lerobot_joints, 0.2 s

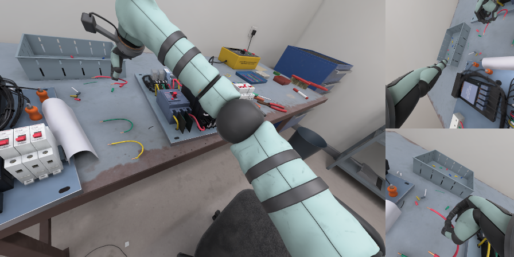R joints 119 36 -46 54 94 -98 76, 786 -44 95, -11 28 -95, 99 -1 -12, 0, tips 15 33 90, 16 44 91, 5 37 57. L joints 138 63 -65 79 122 -126 72, 682 206 231, -4 27 -96, -98 16 9, 25, tips 47 -87 63, 22 -121 81, 3 -129 86. Torso joints 12. Base. Head -28 15. Camera 347 -43 316, 61 -45 -65, -41 -88 24
{"right_j1.pos": 118.5, "right_j2.pos": 35.7, "right_j3.pos": -46.3, "right_j4.pos": 53.7, "right_j5.pos": 93.8, "right_j6.pos": -98.2, "right_j7.pos": 76.3, "right_grip.pos": 0, "right_thumb_x.pos": 14.9, "right_thumb_y.pos": 33.4, "right_thumb_z.pos": 90.3, "right_index_x.pos": 16.0, "right_index_y.pos": 44.1, "right_index_z.pos": 91.4, "right_middle_x.pos": 5.3, "right_middle_y.pos": 36.7, "right_middle_z.pos": 56.6, "left_j1.pos": 138.0, "left_j2.pos": 63.4, "left_j3.pos": -65.0, "left_j4.pos": 79.1, "left_j5.pos": 121.5, "left_j6.pos": -125.6, "left_j7.pos": 71.9, "left_grip.pos": 31, "left_thumb_x.pos": 46.8, "left_thumb_y.pos": -87.0, "left_thumb_z.pos": 62.8, "left_index_x.pos": 22.2, "left_index_y.pos": -120.6, "left_index_z.pos": 81.2, "left_middle_x.pos": 3.2, "left_middle_y.pos": -128.7, "left_middle_z.pos": 86.1, "t1.pos": 11.9, "forward.pos": 0.0, "left.pos": 0.0, "turn_left.pos": 0.0, "pan.pos": -28.1, "tilt.pos": 15.0}

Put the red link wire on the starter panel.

{"right_j1.pos": 120.5, "right_j2.pos": 37.0, "right_j3.pos": -48.4, "right_j4.pos": 54.2, "right_j5.pos": 96.8, "right_j6.pos": -98.9, "right_j7.pos": 77.1, "right_grip.pos": 0, "right_thumb_x.pos": 16.1, "right_thumb_y.pos": 41.3, "right_thumb_z.pos": 86.2, "right_index_x.pos": 17.5, "right_index_y.pos": 36.1, "right_index_z.pos": 86.3, "right_middle_x.pos": 5.3, "right_middle_y.pos": 36.7, "right_middle_z.pos": 55.1, "left_j1.pos": 138.0, "left_j2.pos": 63.4, "left_j3.pos": -65.0, "left_j4.pos": 79.0, "left_j5.pos": 121.5, "left_j6.pos": -125.6, "left_j7.pos": 71.8, "left_grip.pos": 31, "left_thumb_x.pos": 47.4, "left_thumb_y.pos": -87.1, "left_thumb_z.pos": 62.8, "left_index_x.pos": 22.1, "left_index_y.pos": -120.5, "left_index_z.pos": 80.8, "left_middle_x.pos": 3.2, "left_middle_y.pos": -128.9, "left_middle_z.pos": 85.9, "t1.pos": 11.6, "forward.pos": -0.1, "left.pos": 0.0, "turn_left.pos": 0.0, "pan.pos": -28.0, "tilt.pos": 15.1}
